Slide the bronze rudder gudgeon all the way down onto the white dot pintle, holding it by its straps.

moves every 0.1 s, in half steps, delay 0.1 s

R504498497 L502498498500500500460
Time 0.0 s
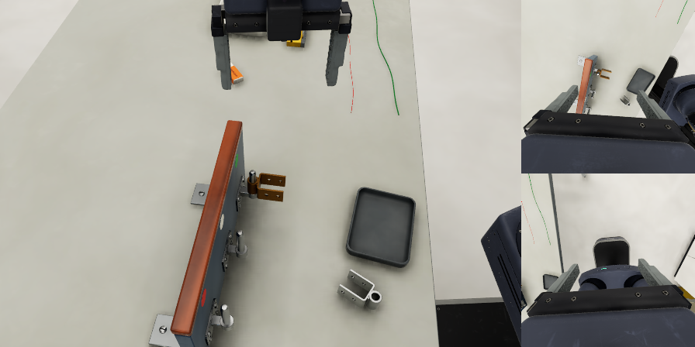C552 R642568408500600500600500504110e697520354 L507586354500600500600500504110e578520322

L506510497504486501460
L509530496513462502460
R502500498 L513542494519446503500
L513546494520440507461
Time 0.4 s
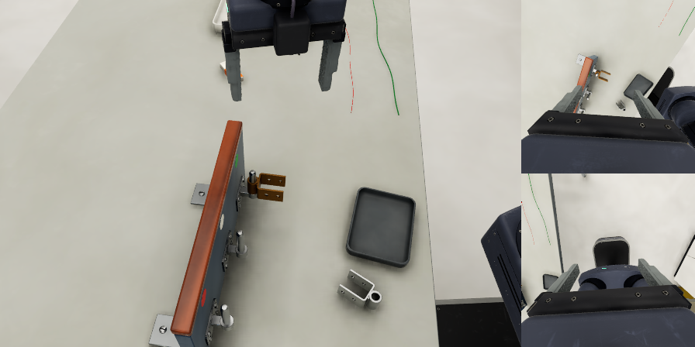C552 R642568408500600500600500504110e697520354 L508590354499600505598500521087e579519321

L511548492518438509500
L509546492518440511500
L505546493516440511500
L502546491515440514500
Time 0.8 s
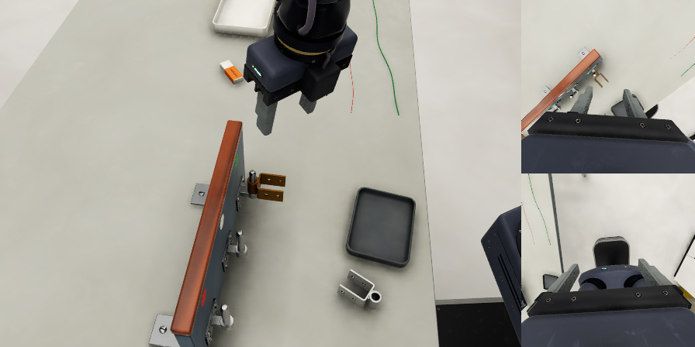C552 R642568408500600500600500504110e697520354 L509600353488598516579500561056e586518318

L501548492515438516500
L500548490513438518500
L498548488509438519500
L496548489508440519500
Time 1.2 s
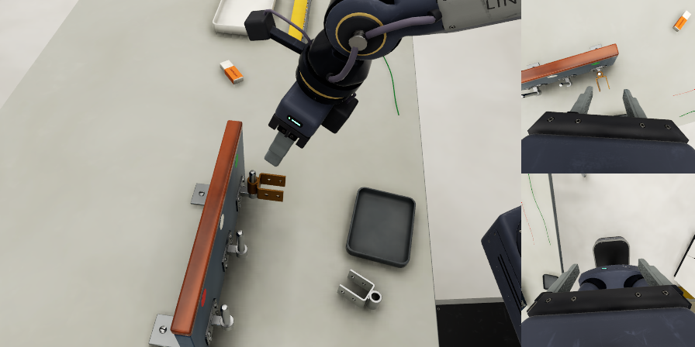C552 R642568408500600500600500504110e697520354 L509611351469594515545500589056e591518318

L494546491507452515500
L493542493504468509500
L495528495501484506500
L499512496
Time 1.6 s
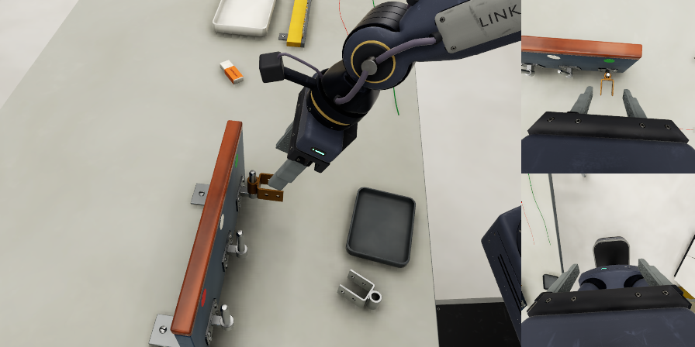C552 R642568408500600500600500504110e697520354 L507620350457590507516500599056e589517322

hold
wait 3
L502498498
L501496496
hold
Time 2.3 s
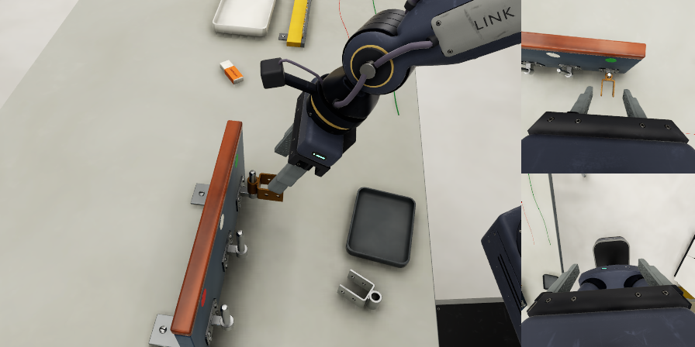C552 R642568408500600500600500504110e697520354 L507621349457590507515500599056e588518323

hold
hold
L498514498
L492532501
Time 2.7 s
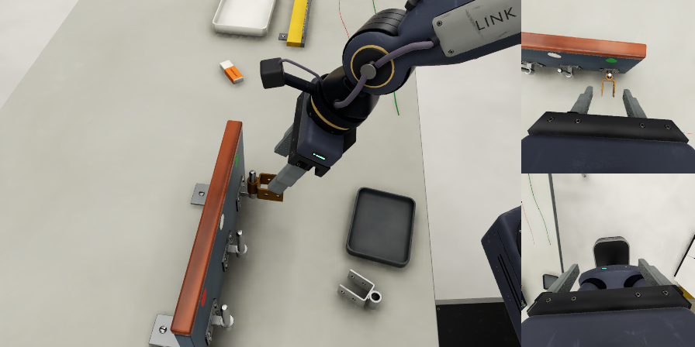C552 R642568408500600500600500504110e697520354 L507621349456590507515500599056e588518323

L492544501
L496546501
L500542498500498500500
L502530498
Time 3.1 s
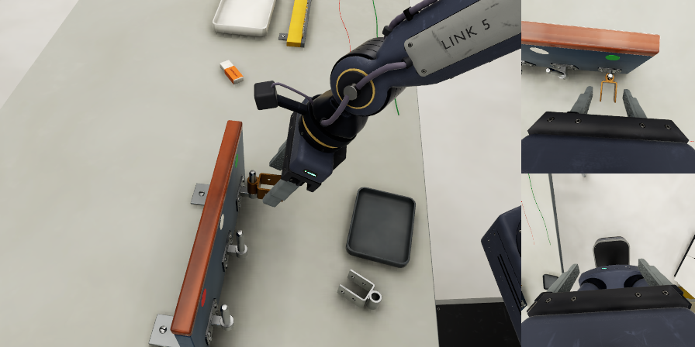C552 R642568408500600500600500504110e697520354 L506630350457590506515500599056e580519325

L502514500
hold
L502498498
L502498498500500500460
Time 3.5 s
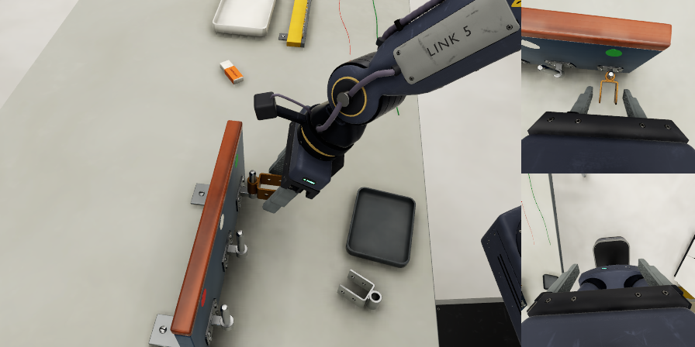C552 R642568408500600500600500504110e697520354 L505633350457590506514500599056e576520326

L502498498500500500460
L502498500500500500460
L502498500500500500460
L502498500500500500463
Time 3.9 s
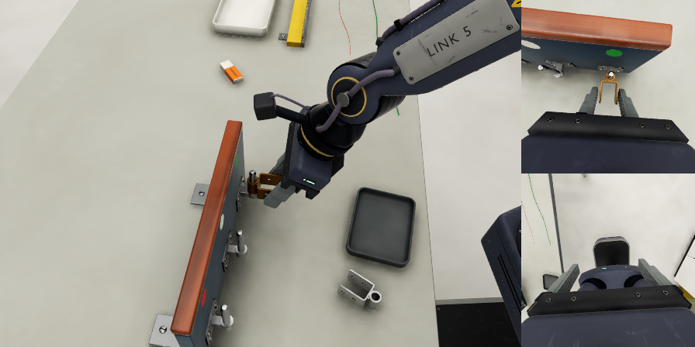C552 R642568408500600500600500504110e697520354 L505633350457590506514500599031e576520326

hold
hold
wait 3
L502490498
L502478498
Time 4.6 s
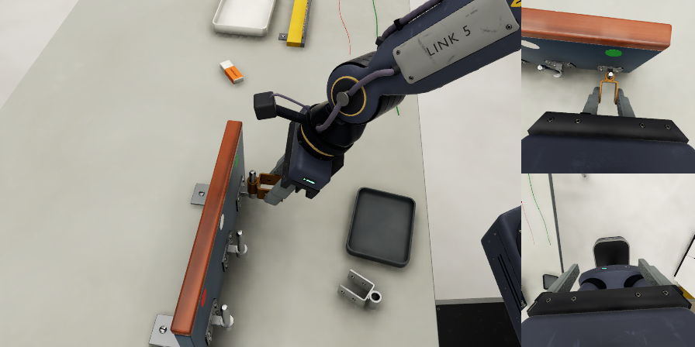C552 R642568408500600500600500504110e697520354 L506633350457590506514500599029e576520326

L502462498
L502452498
L502448498
L501444496e544492494
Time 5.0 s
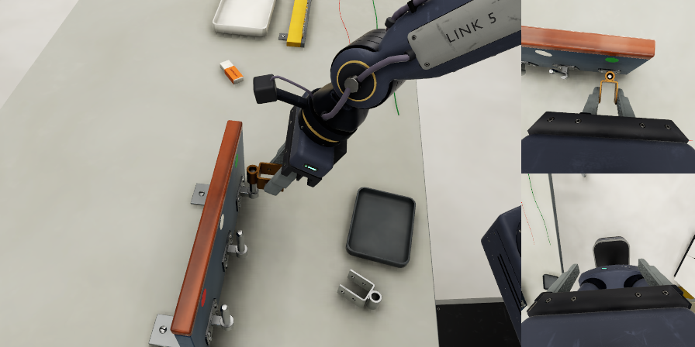C552 R642568408500600500600500504110e697520354 L505626350457590506514500599029e582519325

L500448488e542494494
L500456476e533496494
L496470456
L492480434
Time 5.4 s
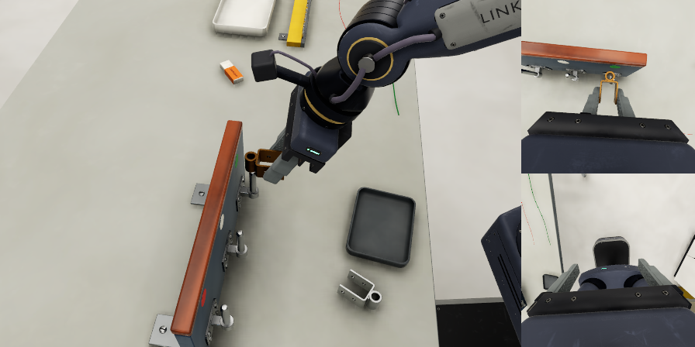C552 R642568408500600500600500504110e697520354 L505616346457590506514500599029e590517323

L490490423
L490496421500500500500
L491508428
L492518443
